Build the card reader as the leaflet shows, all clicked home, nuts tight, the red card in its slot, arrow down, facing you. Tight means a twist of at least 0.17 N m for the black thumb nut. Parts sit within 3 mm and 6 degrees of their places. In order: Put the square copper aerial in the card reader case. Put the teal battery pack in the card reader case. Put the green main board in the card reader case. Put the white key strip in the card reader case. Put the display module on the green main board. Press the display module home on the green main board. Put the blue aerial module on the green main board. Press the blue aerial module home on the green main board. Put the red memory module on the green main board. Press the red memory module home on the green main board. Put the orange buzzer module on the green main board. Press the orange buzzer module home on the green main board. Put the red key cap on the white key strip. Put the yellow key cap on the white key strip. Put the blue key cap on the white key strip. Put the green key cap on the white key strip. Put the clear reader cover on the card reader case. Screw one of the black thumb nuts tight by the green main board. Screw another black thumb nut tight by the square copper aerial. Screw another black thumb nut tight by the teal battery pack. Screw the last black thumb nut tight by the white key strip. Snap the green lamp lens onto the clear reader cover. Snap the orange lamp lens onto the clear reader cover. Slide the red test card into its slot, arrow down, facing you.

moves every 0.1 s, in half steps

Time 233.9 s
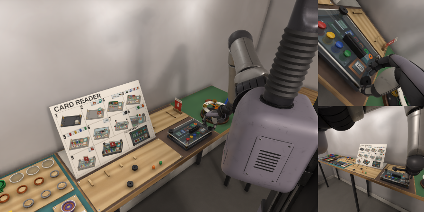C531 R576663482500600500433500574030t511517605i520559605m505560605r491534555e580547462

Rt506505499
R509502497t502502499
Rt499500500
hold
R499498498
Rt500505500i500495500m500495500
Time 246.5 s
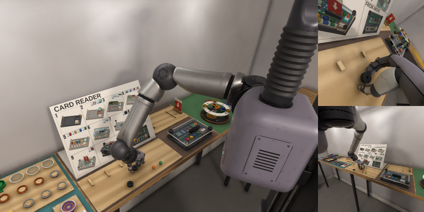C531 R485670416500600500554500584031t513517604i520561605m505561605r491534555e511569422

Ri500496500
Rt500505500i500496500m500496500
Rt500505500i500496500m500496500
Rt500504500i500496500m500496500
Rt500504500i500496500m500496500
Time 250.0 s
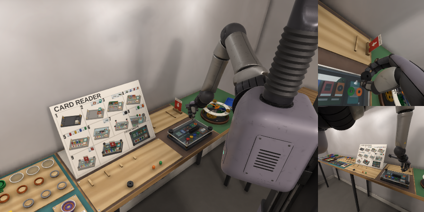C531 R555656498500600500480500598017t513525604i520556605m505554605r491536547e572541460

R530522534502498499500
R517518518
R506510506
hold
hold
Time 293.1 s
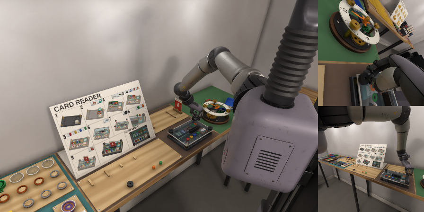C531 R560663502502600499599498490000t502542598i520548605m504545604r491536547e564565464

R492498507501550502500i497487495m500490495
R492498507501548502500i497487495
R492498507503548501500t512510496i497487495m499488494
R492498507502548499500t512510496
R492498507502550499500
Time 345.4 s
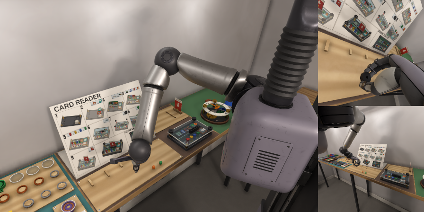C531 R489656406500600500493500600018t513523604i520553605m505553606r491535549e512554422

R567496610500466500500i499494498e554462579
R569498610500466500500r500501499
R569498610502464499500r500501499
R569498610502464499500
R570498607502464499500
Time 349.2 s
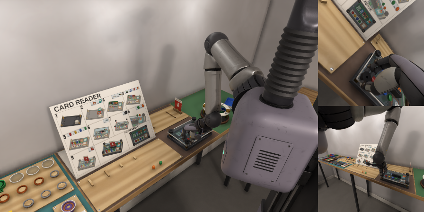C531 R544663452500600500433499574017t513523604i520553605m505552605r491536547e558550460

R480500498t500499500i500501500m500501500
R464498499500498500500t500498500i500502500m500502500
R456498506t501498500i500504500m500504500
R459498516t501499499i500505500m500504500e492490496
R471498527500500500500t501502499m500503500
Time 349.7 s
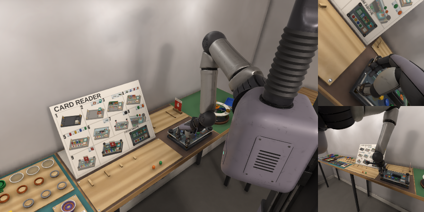C531 R538663453500600500433500574030t514514605i520557605m505556605r491536547e555549459

R486498534t500504499
R503498535t499506499
R518498530
R532500519t494504500
R539500504t493501500
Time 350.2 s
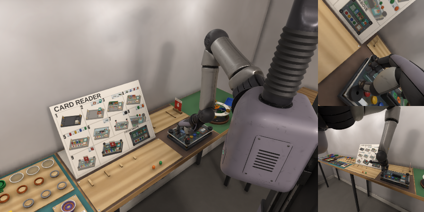C531 R539662460500600500433500574022t517524603i520559605m505557605r491536547e558547460

R538500487t493497501
R528500471t495494501
R513500462t497491501
R497500459t500490502
R480500467t503490502
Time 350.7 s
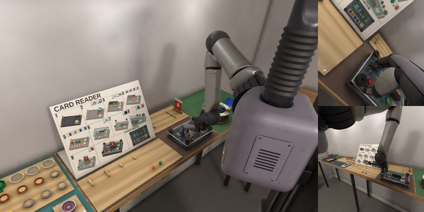C531 R543663455500600500433500574028t506517604i520559605m505557605r491536547e559548460

R469500477t506494501
R464500493t508498501
R465500508t508502500
R476500523t505504500
R487498532t503505499
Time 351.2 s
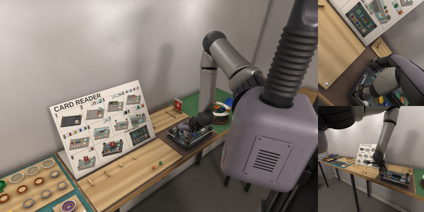C531 R537663455500600500433500574033t517512605i520559605m505557605r491536547e556549460

R505498532t501505499
R520498529t498505499
R533500516t495504500
R539500504t493501500
R537500485t492497501e523506507
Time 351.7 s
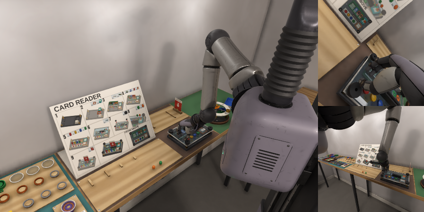C531 R540663460500600500433500574021t519525603i520559605m505557605r491536547e559547460

R530502471t492493501
R516502461t495490502
R500500458t498487502
R482500464t502488502
R468500475t505492501
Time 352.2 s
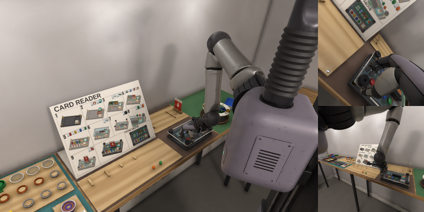C531 R542663454500600500433500574032t508513604i520559605m505557605r491536547e560549461

R461500492t507497501
R465500510t506501500
R476498523t505503500
R489498531t503505499
R506498532t500506499
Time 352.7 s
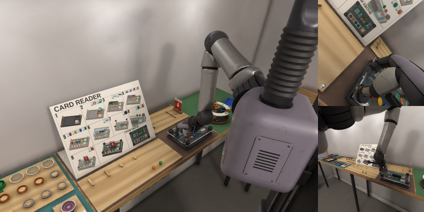C531 R536663457500600500433500574033t518512605i520559605m505557605r491536547e558548460

R520500529t498506499
R531500517t494506500
R539500504t492503500
R537502485t491499501
R530502471t492494501
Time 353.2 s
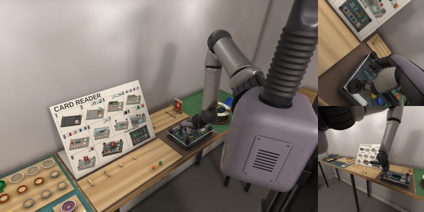C531 R542663459500600500433500574019t513527603i520559605m505557605r491536547e561547460

R516500461t495490501
R500500458t499488502
R482500464t502489502
R470500472t506492501
R463498491t508497501e494502500
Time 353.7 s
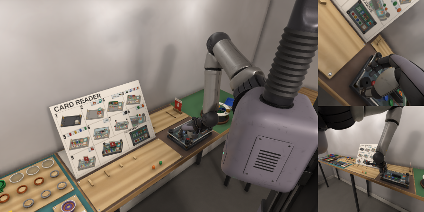C531 R540663453500600500433500574035t509511604i520559605m505557605r491536547e560550461

R465500508t508501500
R474500523t505503500
R487500532t503505500
R505498532t501506500
R520498529t498507500
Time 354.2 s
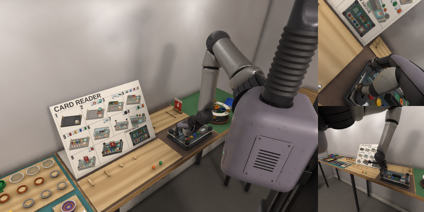C531 R536663457500600500433500574033t519513605i520559605m505557605r491536547e560548461

R534500518t495507499
R539500504t492504499
R537502485t491499500
R532502468t492494501
R521502455t495491501
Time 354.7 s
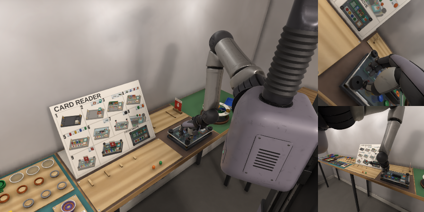C531 R543663458500600500433500574019t510526603i520559605m505557605r491536547e563548461

R510502448t499488502
R501502460t502489502
R498500475t505492501
Rt504501500i500501500m500502500r500499503
Rt502504500r500498505
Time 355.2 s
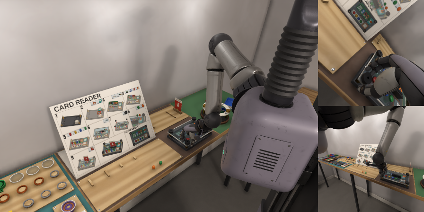C531 R544664452500600500433500574031t512515604i520559605m505558605r491536548e563551462

Rr500498506
Rr500499505
Rm501501500r500500504
R492496488t500501500
R475494470r500500501
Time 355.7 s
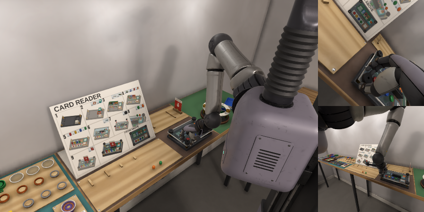C531 R543663451500600500433500574028t513519604i520560605m505560605r491534555e563551462

R477494463
R503496472
R534498495
R551498521
R549496540
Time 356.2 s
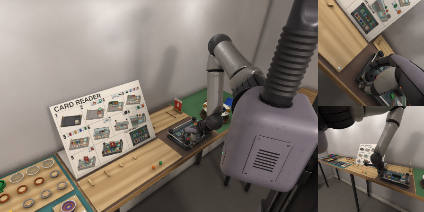C531 R545663449499600500432499574033t513519604i521561605m507567607r491534555e562552462

R536492549m498492498
R512494542i498495500m498492498e504476494
R480500528i498493500m499498500
R457504504i499498500
R444504479m501502501
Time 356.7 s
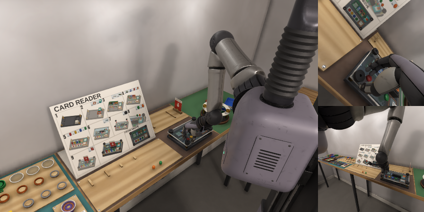C531 R544663456500600500433500574028t512519604i520559606m505559605r491534555e563548461

R452500459
R468498448i500501500
R493498454t506506500
R523500467
R544500494t501501500
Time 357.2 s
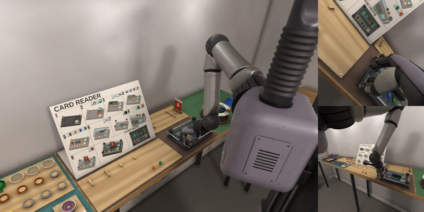C531 R541663448500600500433500574028t513519605i520560605m506560606r491534555e560552461

R553500518
R547496539m499498499
R536494549m498492498
R513494544t499500500i499495499m499492498
R482500527i499494499m500498500
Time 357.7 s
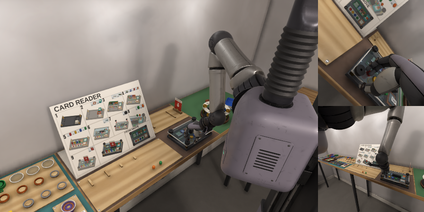C531 R549662455500600500432500574028t513519605i520561606m505559605r491534555e562548461

R457504504i500498500
R446504478m500501500
R452500459i500501500m500501500
R468498448t504502500e488518502
R490498453t507505500
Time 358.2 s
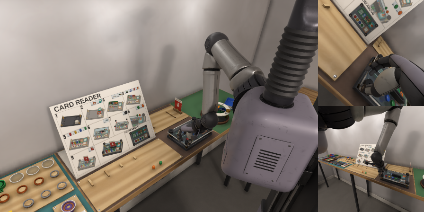C531 R540663450500600500433500574029t511518605i520560605m505559605r491534555e558550461

R521500470
R544498494t501501500
R555498519t499500500
R549496538
R535494547m498492499
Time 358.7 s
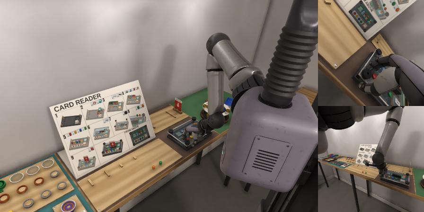C531 R546662450499600500432499574033t513519605i521564606m506565606r491534555e561550461

R512494542i499495500m499493499
R480500528i499493500m500498500
R455504505i500498500
R444504479m500501500
R462502468
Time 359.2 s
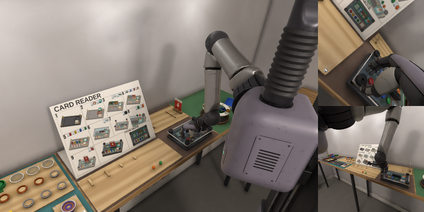C531 R543663454500600500433500574031t507515605i520559605m505559605r491534555e559548460

R494502475
R515504487t506506500
R518504496t505506499
hold
Rt500501500
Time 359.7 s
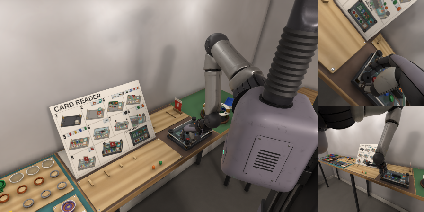C531 R544664452500600500433500574026t514520604i520559605m505559605r491534555e559550461

Rt499499500
hold
Rt499504500i500494500m500495500
hold
Ri500494500m500495500
Rt500499500i500494500m500495500
Ri500499500m500494500
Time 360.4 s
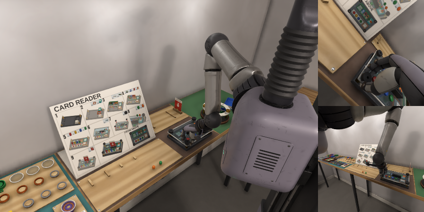C531 R544663452500600500433500574020t513522605i521554606m505554606r491534555e559550461

Rt501509498i499495498m500496498
Rt502520494i498491496m500493496r500500498
Rt502524492i498489496m500492495
R501498497500510500500t502518494i498491497m500493496r500500498
R499498498500524500500t502517495m500493497r500500498
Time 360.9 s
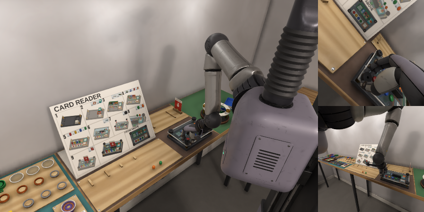C531 R544664452500600500434500575017t512524604i520553605m505553605r491534553e559551461

R499498498500540500500r500500498e515510506
R499498498500546500500r500500498
R499498498500550500500
R499498498500550500500r500500498
R499498498500550500500
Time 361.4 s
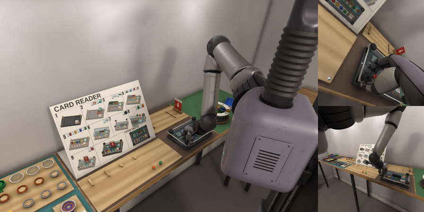C531 R544664452500600500461500592017t512523604i520553605m506553605r492534551e561553462

R499498498500548500500
R499498498500548500500t504517495r500501498
R499498498500548500500
R499498498500550500500e512522504
R499498498500550500500
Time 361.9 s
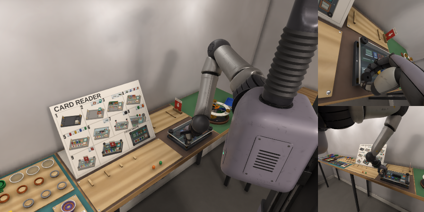C531 R544664452500600500493500600017t512524604i520553605m506553605r491535548e563557463

R499498498500550500500r500501499
R499498498500548500500
R499498498502548499500
R499498498500548500500
R499498498500550500500
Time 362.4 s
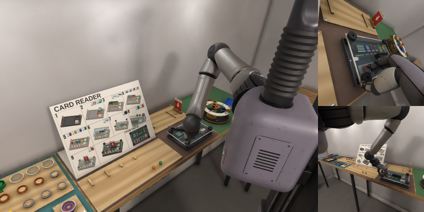C531 R544664452500600500534500594017t512524604i520553605m506553605r491536547e563560464

R499498498500550500500
R499498498500550500500
R499498498500548500500
R499498498500548500500
R499498498500550500500
